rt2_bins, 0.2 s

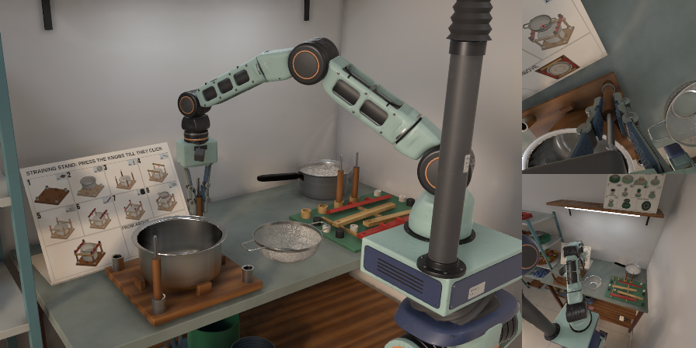R 588 284 991, 0 -1 -100, -15 -99 1, 18. Base. Camera -655 961 1551, 77 -55 -32, -58 -82 1

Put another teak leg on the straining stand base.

0 128 128 124 128 128 128 255 128 128 128
